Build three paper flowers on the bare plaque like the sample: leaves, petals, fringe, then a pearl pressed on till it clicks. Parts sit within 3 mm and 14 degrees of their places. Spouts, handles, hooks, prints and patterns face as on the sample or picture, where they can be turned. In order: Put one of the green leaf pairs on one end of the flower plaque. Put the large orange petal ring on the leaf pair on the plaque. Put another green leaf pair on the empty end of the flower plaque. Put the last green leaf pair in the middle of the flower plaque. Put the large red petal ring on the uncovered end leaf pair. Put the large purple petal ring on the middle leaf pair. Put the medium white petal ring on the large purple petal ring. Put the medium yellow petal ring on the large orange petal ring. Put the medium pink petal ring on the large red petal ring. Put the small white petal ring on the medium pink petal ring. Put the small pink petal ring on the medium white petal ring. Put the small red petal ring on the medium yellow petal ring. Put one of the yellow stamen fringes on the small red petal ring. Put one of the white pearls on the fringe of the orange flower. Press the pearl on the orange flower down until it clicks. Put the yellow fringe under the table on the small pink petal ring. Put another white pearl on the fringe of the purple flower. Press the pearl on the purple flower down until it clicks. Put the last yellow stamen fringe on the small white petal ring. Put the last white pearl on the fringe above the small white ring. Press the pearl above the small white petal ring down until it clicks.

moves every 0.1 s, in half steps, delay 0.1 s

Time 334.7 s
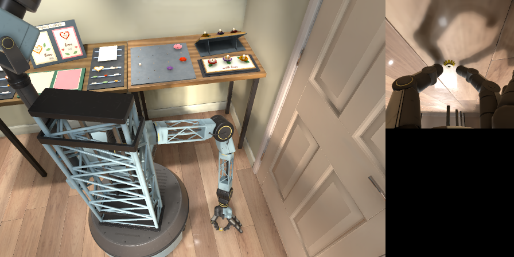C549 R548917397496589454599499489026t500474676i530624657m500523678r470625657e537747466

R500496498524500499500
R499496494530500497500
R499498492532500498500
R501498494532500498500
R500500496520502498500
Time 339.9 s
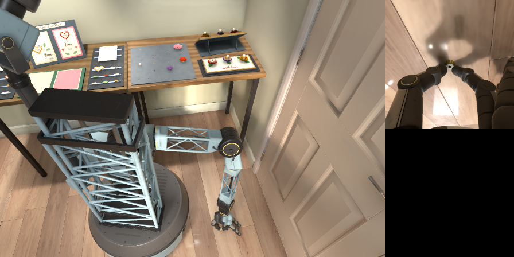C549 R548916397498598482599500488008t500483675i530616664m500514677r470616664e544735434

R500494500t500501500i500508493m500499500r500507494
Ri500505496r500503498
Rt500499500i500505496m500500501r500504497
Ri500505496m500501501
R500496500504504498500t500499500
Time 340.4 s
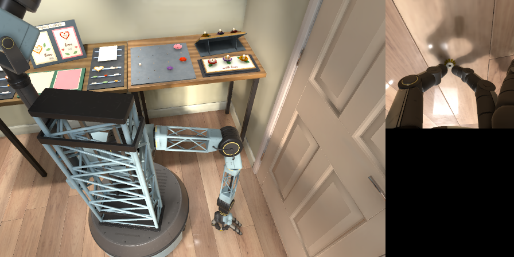C549 R548915397498598482599500488007t500483676i530621660m500514677r470623659e544735434

R500490498508510497500i500502498
R500482496515516496500
R498478496519522494500
R499478494519522494500
R500482498515516494500
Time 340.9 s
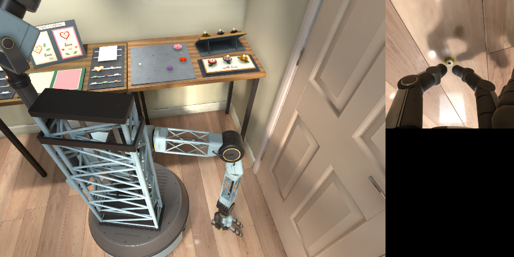C549 R548912396500600492597498477009t500482676i530624657m500515678r470625657e544729421

R500490498510510497500
R502496500
hold
hold
hold
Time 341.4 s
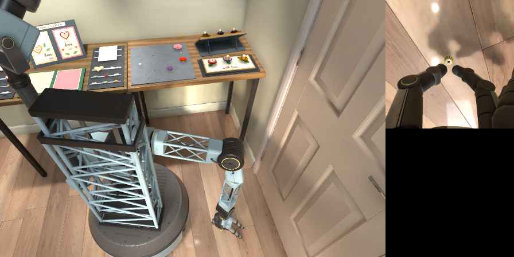C549 R548909396502600499595497469009t500482676i530625657m500515678r470625657e543725409

hold
R500498500e502498500
Re502500502
hold
Re498498498
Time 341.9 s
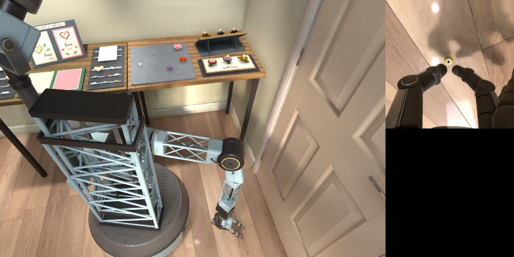C549 R548909396503600499595497469009t500482676i530625657m500515678r470625657e543725409

Re498500498
R498498500e496498496
Re497496494
Re497498494
Re495498491
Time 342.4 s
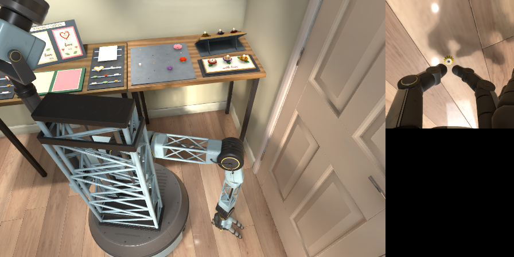C549 R548909396503600499595497469009t500482676i530625657m500515678r470625657e543725409

Re495500491
Re493500491
Re493500489
R500502500e491500487
Re490500485
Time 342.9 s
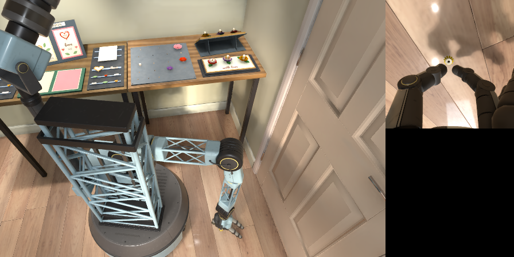C549 R548909396503600499595497469009t500482676i530625657m500515678r470625657e541725408

Re491500487
Re493500489
hold
hold
R498502500
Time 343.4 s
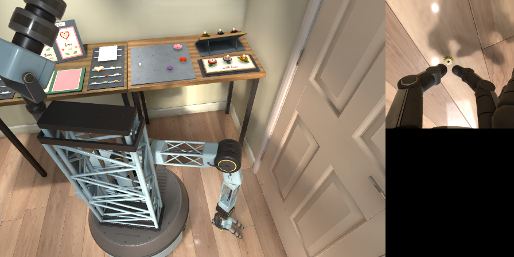C549 R548909396503600499595497469009t500482676i530625657m500515678r470625657e540725406

hold
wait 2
Rt500498501m500503501
Rt500484506m500518505
Rt500459509m500535507
Rt500443505m500554503
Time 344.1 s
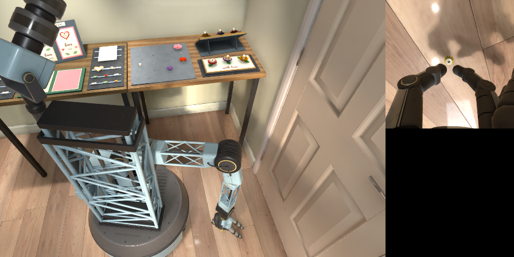C549 R548909396502600499595498469016t500479677i530625657m500519680r470625657e540725406

Rt500446498m500550498
Rt500464494
Rt500478493m500522494
Rt500485494m500515495
hold
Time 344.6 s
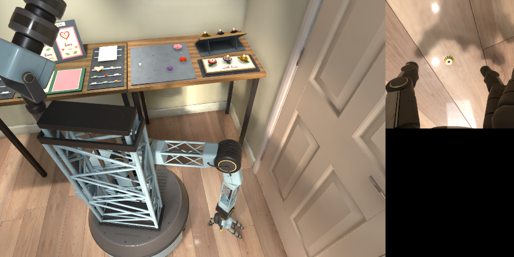C549 R548909396502600499595498469139t500418680i530625657m500580681r470625657e540725406

Rt500496497m500500498
Rt500503499m500493500
Rt500508499m500490500
Rt500510500m500490500
Rt500510500m500490500
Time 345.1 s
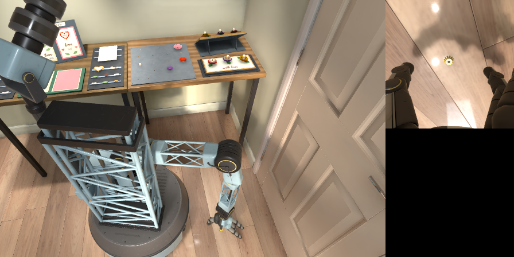C549 R548909396502600499595498469147t500412676i530625657m500583678r470625657e540725406

Rt500509500m500489500
Rt500507500m500489500
Rt500506499m500488500
Rt500506499m500489500
Rt500507500m500489500
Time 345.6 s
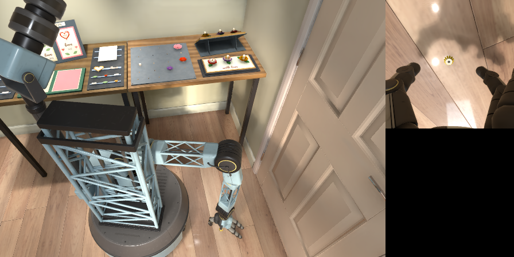C549 R548909396502600499595498469115t500426676i530625657m500565678r470625657e540725406

Rt500508500m500489500
Rt500509500m500488500
Rt500510500m500488496
Rt500510500m500488490
Rt500509500m500489486
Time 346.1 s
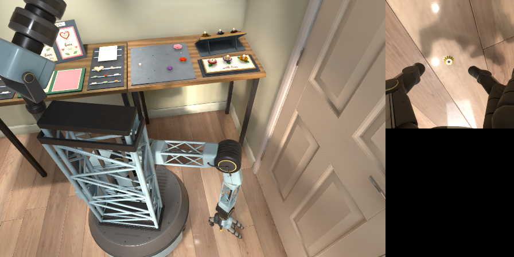C549 R548909396502600499595498469087t500437676i530625657m500548677r470625657e540725406

Rt500509500m500490486
Rt500509500m500490491
Rt500510495m500490495
Rt500511490m500490499
Rt500511486m500495500
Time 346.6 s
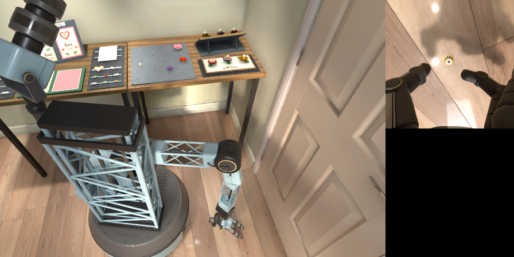C549 R548909396502600499595498469057t500450675i530625657m500530660r470625657e540725406

Rt500510485m500496500
Rt500510490
Rt500508495
Rt500507499
Rt500506501
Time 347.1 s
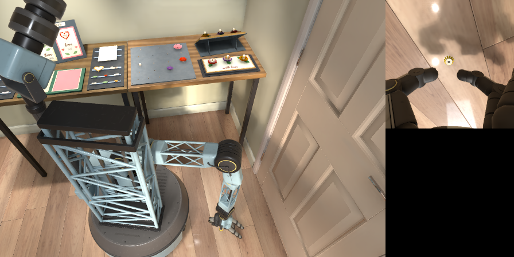C549 R548909396502600499595498469033t500467657i530625657m500524660r470625657e540725406

Rt500506501
Rt500503500i500499501m500496499r500499500
Rt500501500i500500499m500499500r500500499
Ri500500499m500499500r500500499
Rt500501500i500501499m500501500
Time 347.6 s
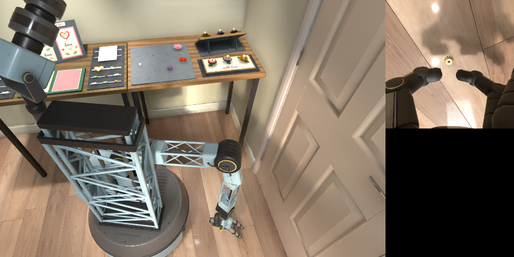C549 R548909396502600499595498469025t500473658i530624657m500522660r470624658e540725406

Rr500501500
R500502500r500500501
R500506500t500501500r500500501
R500510500e503510506
R502512500e503510506
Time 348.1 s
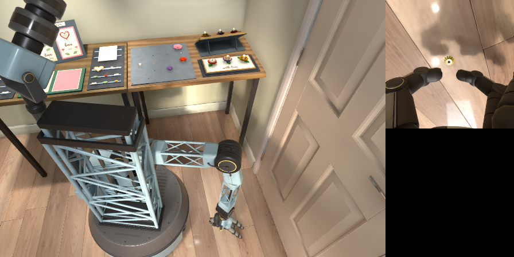C549 R548910396502600499595498469025t500474658i530625656m500522660r470625656e540726406

R502512500r500501499e503514506
R500514500e504516504
R500516500e504514504
R500514500e504516504
R500512500e503512506
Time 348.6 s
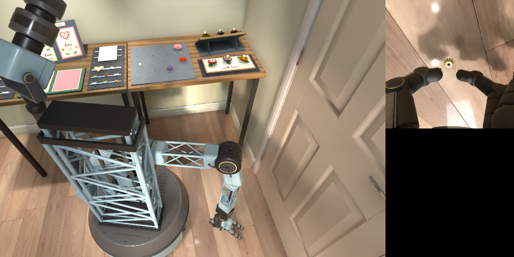C549 R548913396502600499595498469025t500474658i530625656m500522660r470623658e541730407

R500510500e503510506
R500508500e502508502
Re502506504
R500502500e501502506
Re500500500
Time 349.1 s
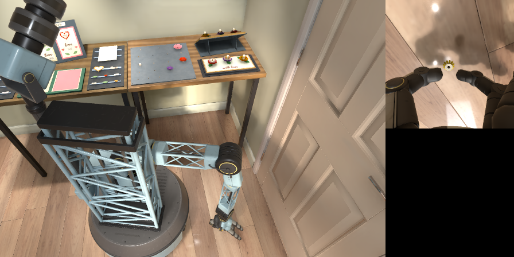C549 R548916396502600499595498469025t500474658i530625656m500522660r470623658e541732408

Re500500500
Re500500500
Re500500500
Re500500500
R500502500
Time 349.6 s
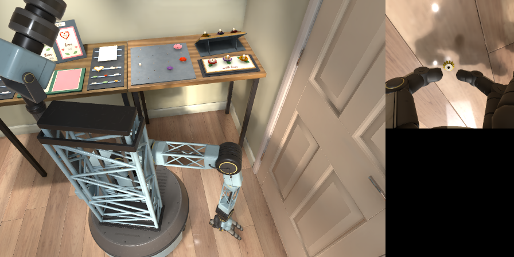C549 R548917396502600499595498469025t500474658i530625656m500522660r470623658e541733408

R500510502
R500516502
R500516500
R502514500
R502510500
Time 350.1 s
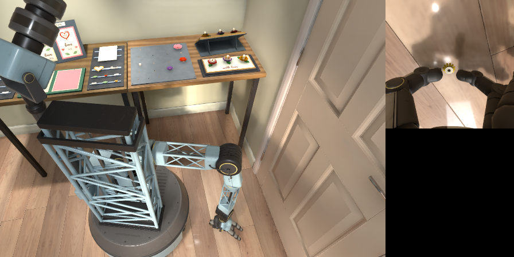C549 R548919396502600499595498469025t500474658i530625656m500522660r470623658e542735409

R500506500
hold
hold
hold
hold
R500502500500500502500
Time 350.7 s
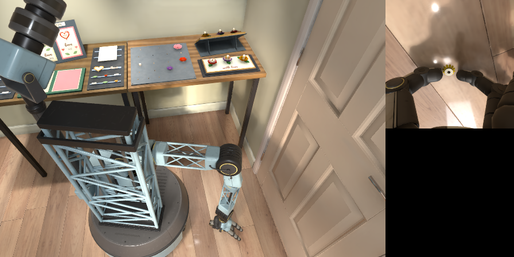C549 R548921396502600499595498469025t500474658i530625656m500522660r470623658e542737409

hold
R498502500
R500502502
R500504500
hold
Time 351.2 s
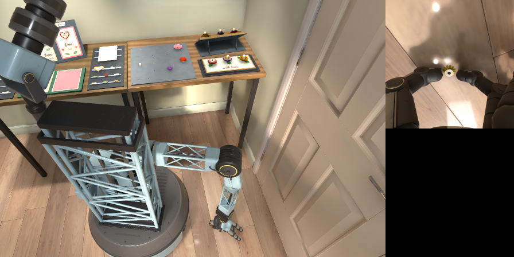C549 R548922397501600499595498469025t500474658i530625656m500522660r470623658e542737408

R500502500
R500500500
hold
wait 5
R500500500500504502500
hold
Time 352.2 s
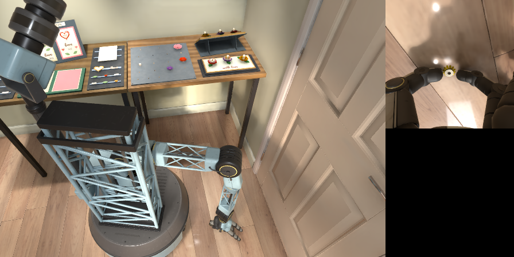C549 R548922396501600499595498469024t500475658i530625656m500522660r470623658e542738408

hold
R500502500
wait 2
Rt500501500m500499500
Rt500505500m500495500
R502500498
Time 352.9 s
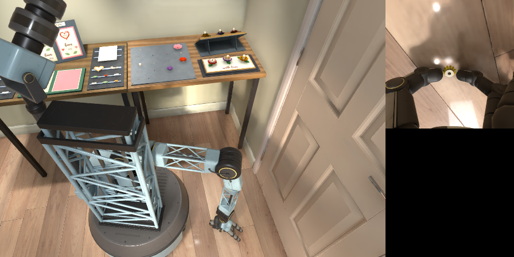C549 R548922397500600499595499467024t500475658i530625656m500522660r470623658e541738405

hold
Rt500501499i500497502m500498499r500499500
Ri500493506m500498499r500497502
R500502500i500493506m500497499r500496503
Rt500501500r500498501
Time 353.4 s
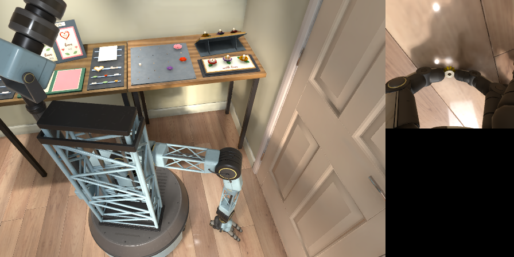C549 R548922396500600499595499467017t500478658i530623658m500519660r470621660e541738405

Ri500493505r500499501
R498502502502500502500t500502500i500492506
hold
hold
Rt500502499
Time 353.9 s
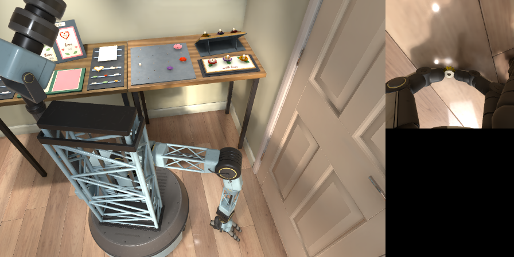C549 R549922396501600500594499467016t500478658i530617663m500518660r470618663e541738405

R496502502
hold
hold
R498500500500500500500
R496498502500498502500
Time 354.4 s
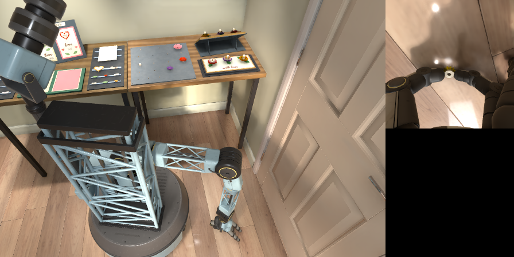C549 R549922396501600500594499467016t500478658i530617664m500518660r470617663e541737405

R494494503500498500500
R496490502500500498500
R499488506502500496500
R501486506509500495500
R499490508513500493500
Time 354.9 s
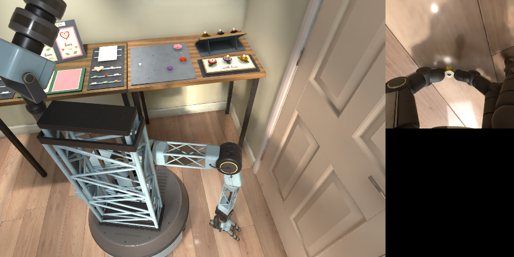C549 R548920397503600500594497467016t500478658i530612667m500518660r470617664e542736411

R499492508515498494500
R498492514519498492500
R500492514521500490500
R498494514523500491500e485502438
R498494516523498491500e489508454
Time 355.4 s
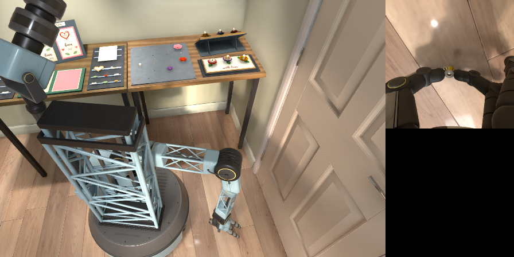C549 R548917400510598515594495468016t500478658i530612667m500518660r470617664e540734400

R498494518525498489500e493510471
R500494518527498489500e496520479
R498494518528498487500e499526488
R498496518528498487500e499532488
R498498520530498487500e500538486
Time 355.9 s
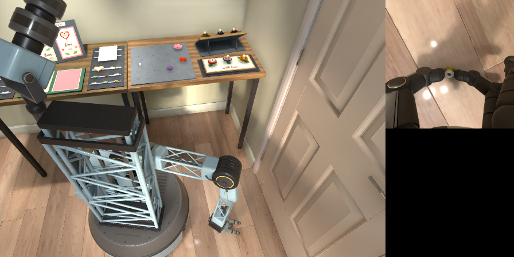C549 R549915406520591537595493468016t500478658i530612667m500518660r470617664e538738393

R500496520530498487500e499542488
R500496522530498487500e501548494
R500498522532498487500e501554494
R500496522532498487500
R500500522531498489500e498562498
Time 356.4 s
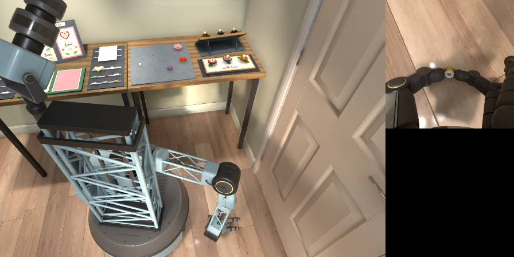C549 R548913412528574561594491468016t500478658i530612667m500518660r470617664e538749391

R500502522529496489500e502566514
R500502522529496489500e499570510
R500502518529498489500e495568506
R498504520527498491500e495570511
R500504520527498491500e493568511
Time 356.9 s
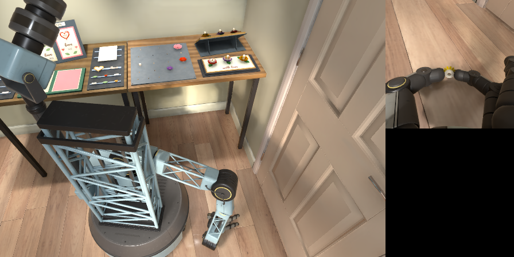C549 R548913418532552579594491468016t500478658i530611667m500518660r470617664e538766392

R500504520525498491500e491570511
R500504520523498493500e488560501
R500504518523500493500e483550486
R500504514521500492500
R500502514517498494500
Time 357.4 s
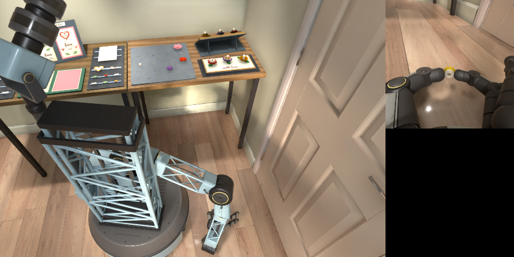C549 R548913423533531589594491468016t500478658i530611667m500518660r470617664e535781393

R501500510515498496500e489534495
R499500508513500495500e491532505
R497502506e495522506
hold
hold
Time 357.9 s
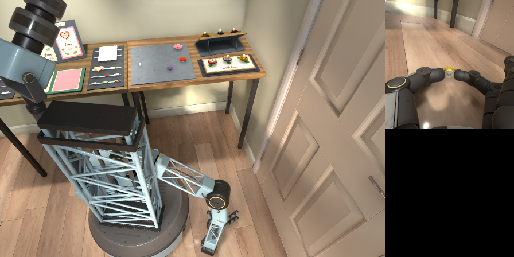C549 R548913426533518593594491468016t500478658i530611667m500518660r470617664e533790393

hold
R500502500
R500504500
R500506500
R500506500
R500504500
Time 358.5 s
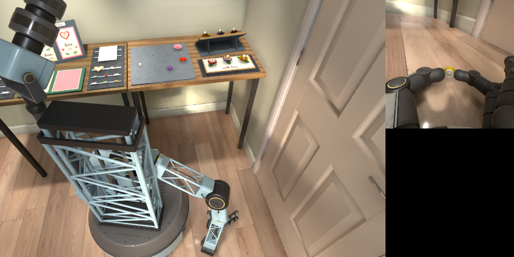C549 R548914426533518592594491468016t500478658i530611667m500518660r470617664e532790392

R500504500
hold
hold
hold
R497500492t500501500m500499500
R494500483t500499500m500499500
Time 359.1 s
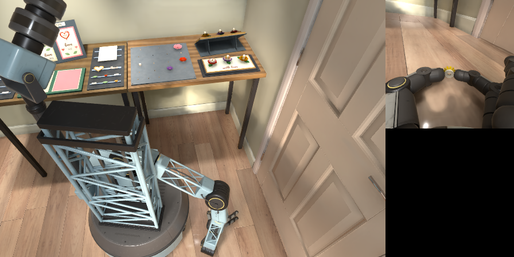C549 R548915426534518592594491468016t500478658i530611667m500518660r470617664e532791392

R491500477m500501500e496510498
R491498475t500499500e498512504
R492494479t500499500m500502500e498504498
R496488481t500498500m500502500e501494494
R497484488t500495500i500501499m500505500e502490496
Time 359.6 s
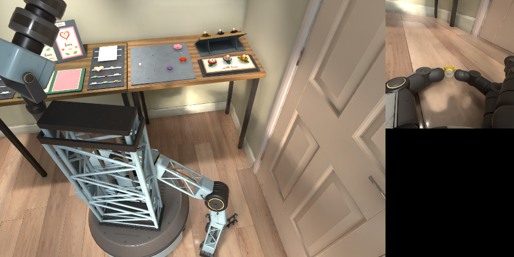C549 R546915420533518592594491468018t500477658i530611667m500519660r470617664e531792391

R497482492i500507495m500506500r500504497
Ri500510493r500506495
Ri500510492r500506495
Ri500507494r500505496
hold
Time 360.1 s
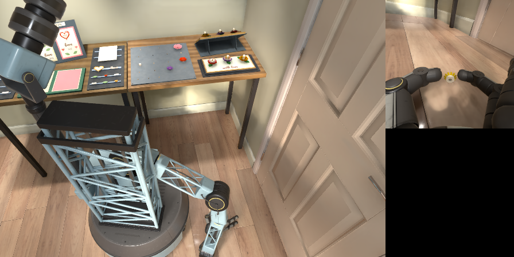C549 R545912418534518592594491468029t500473658i530620661m500525660r470622660e532790391

Rr500502498
hold
Ri500501499
Rr500503497
hold
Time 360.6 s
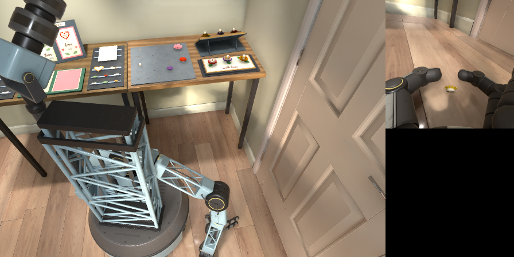C549 R545912418534518592594491468030t500472658i530624658m500525660r470622659e532790391

hold
hold
hold
hold
hold
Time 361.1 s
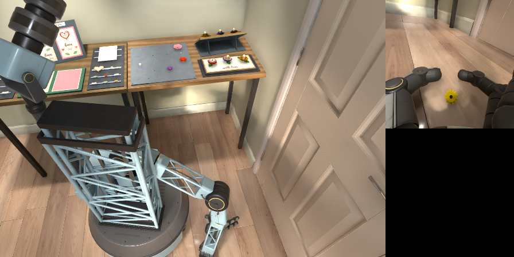C549 R545912418534518592594491468030t500472658i530625657m500525660r470622659e532790391

hold
hold
hold
hold
hold
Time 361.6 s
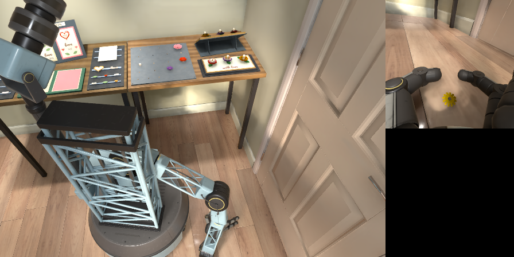C549 R545912418534518592594491468030t500472658i530625657m500525660r470622659e532790391

R500496500
R500494498496500502500
R502494496490500503500
R503494494485500504500
R503494492479500506500
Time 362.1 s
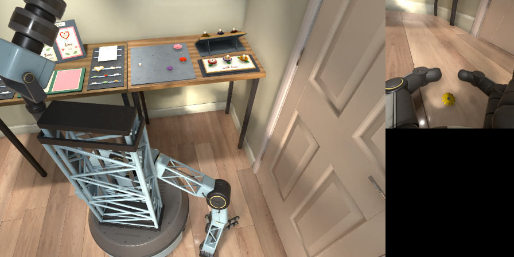C549 R546911418533522592594491468030t500472658i530625657m500525660r470622659e533787392

R503494492475500507500
R505494493473500509500
R503496490469500511500e526442555
R503496490466500512500e526440569
R505496491464500512500
